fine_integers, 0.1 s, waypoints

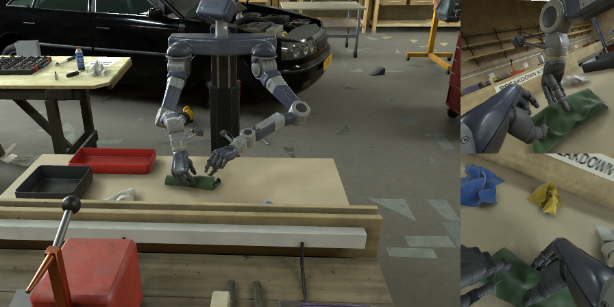R 660 -86 855, -23 32 -92, 96 -10 -27, 41, tips 11 -7 124, 21 49 125, 4 48 126, -13 50 121, -27 49 109. L 622 -18 884, 41 -52 -75, -72 31 -61, 23, tips 15 -20 124, 15 -73 125, 6 -43 74, -10 -40 66, -21 -39 60. Base. Camera 2276 159 1744, -90 -5 -43, -5 100 -1
65978,-8644,85528,-20753,-17891,-501,4077,1074,-709,12414,2077,4906,12521,363,4829,12564,-1256,4989,12131,-2729,4903,10918,62239,-1821,88391,-14309,24636,-10731,2326,1503,-1997,12423,1536,-7325,12550,625,-4322,7435,-1025,-4028,6596,-2140,-3911,5982,0,0,0

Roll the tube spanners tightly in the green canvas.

65986,-8693,85584,-20766,-17967,-541,4046,1066,-663,12439,2101,4890,12519,369,4818,12546,-1240,4897,12092,-2726,4977,10900,62175,-1949,88261,-13841,25549,-10300,1657,1503,-2540,12421,1509,-6941,12543,623,-4319,7440,-1034,-4031,6661,-2053,-3869,5989,28,-6,1
